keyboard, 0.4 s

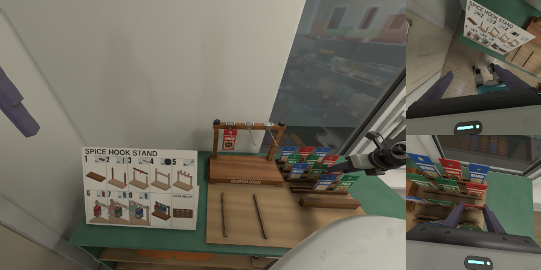R 608 508 433, 2 87 49, 100 0 -5, 58. L -303 107 135, 0 100 0, 87 0 50, 128. Base. Head -30 36. Camera 1385, 0 59 81, 100 0 0

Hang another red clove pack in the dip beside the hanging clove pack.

R> r31 w1 x4
